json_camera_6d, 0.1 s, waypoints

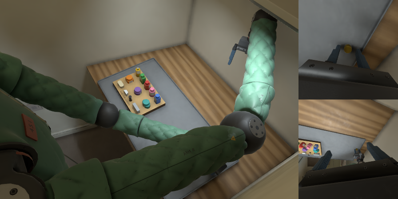R 418 -147 972, -10 75 65, 85 40 -33, 110. L 285 328 1049, 1 57 82, 60 65 -46, 48. Camera 1085, -1 -57 -82
{"right": {"position": [0.418, -0.147, 0.972], "rotation": [0.512, -0.521, 0.683, 0.853, 0.405, -0.331], "gripper": 0.110}, "left": {"position": [0.285, 0.328, 1.049], "rotation": [0.798, -0.497, 0.340, 0.602, 0.651, -0.463], "gripper": 0.048}}

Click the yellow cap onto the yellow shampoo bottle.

{"right": {"position": [0.418, -0.147, 0.973], "rotation": [0.512, -0.520, 0.683, 0.853, 0.404, -0.332], "gripper": 0.110}, "left": {"position": [0.285, 0.333, 1.057], "rotation": [0.798, -0.498, 0.341, 0.603, 0.649, -0.464], "gripper": 0.029}}
